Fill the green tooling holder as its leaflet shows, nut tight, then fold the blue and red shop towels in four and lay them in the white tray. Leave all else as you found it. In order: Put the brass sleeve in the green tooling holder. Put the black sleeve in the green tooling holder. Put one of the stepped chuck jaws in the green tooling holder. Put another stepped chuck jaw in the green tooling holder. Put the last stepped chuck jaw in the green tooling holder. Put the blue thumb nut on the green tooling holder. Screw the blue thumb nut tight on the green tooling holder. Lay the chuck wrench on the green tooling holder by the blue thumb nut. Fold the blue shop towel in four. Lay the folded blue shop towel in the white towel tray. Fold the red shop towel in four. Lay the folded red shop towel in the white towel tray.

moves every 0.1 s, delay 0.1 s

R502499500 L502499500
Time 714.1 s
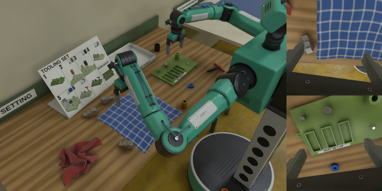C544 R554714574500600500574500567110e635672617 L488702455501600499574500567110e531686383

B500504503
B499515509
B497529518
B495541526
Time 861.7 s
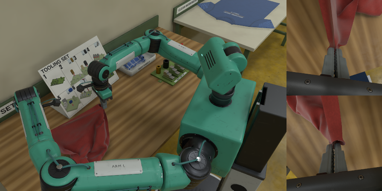C544 R458707456499600500441500581003e520664524 L399708415501600500524500403003e448657335

R502455530501494499500 L507455519500502501500e502479523
R502457532500493499500 L508456521500503501500e503480525
R502459535500492499500e516475509 L509458523499503501500e503481529
R502462538501491500500e519471509 L509462525499503501500e503483531
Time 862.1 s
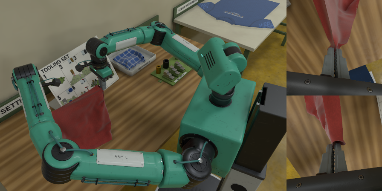C544 R458691467500600499433500574003e524658528 L402691423500600501521501402003e449650342

R502465541501491500500e520472508 L510464527500504500500e504485533
R501470543501491499500e519477508 L511468529500504500500e505486536
R500473546501490499500e516484508 L512473532499504501500e506488538
R500477547500489500500e517485507 L513477534499505501500e507490539
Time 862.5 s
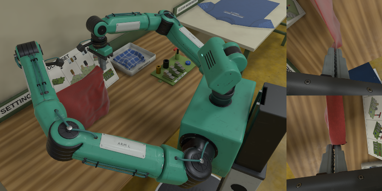C544 R457675488500600500422500562003e535644533 L406675437500600500514500401002e452641358

R500481546500489500500e515489507 L513481534500505500500e509493538
R501486537501491500500e508496504 L511486526500503500500
R501491524501494500500e503500503 L507491517500502501500
R500495511 L504496507
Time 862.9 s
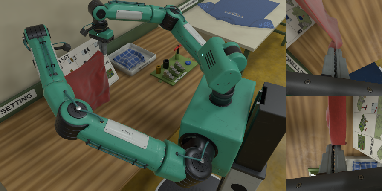C544 R457669504500600500414500551003e540641536 L410669450500600500509500400002e455638371

L502498500
hold
hold
hold
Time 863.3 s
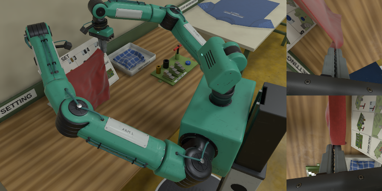C544 R457668505500600500414500551003e540641536 L411669450500600500508500400002e455638371

hold
hold
hold
hold
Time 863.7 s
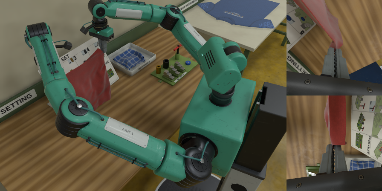C544 R457668505500600500414500551003e540641536 L411669450500600500508500400002e455638371

hold
hold
hold
hold
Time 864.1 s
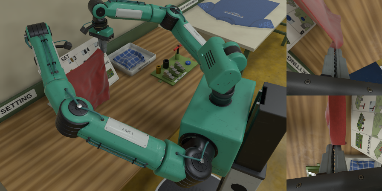C544 R457668505500600500414500551003e540641536 L411669450500600500508500400002e455638371

hold
hold
hold
hold
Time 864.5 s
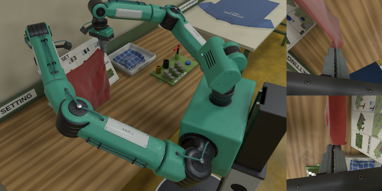C544 R457668505500600500414500551003e540641536 L411669450500600500508500400002e455638371

hold
hold
hold
hold
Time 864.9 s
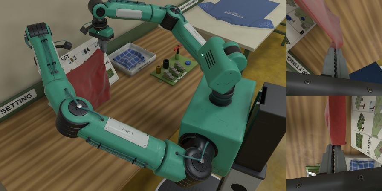C544 R457668505500600500414500551003e540641536 L411669450500600500508500400002e455638371

hold
hold
hold
hold
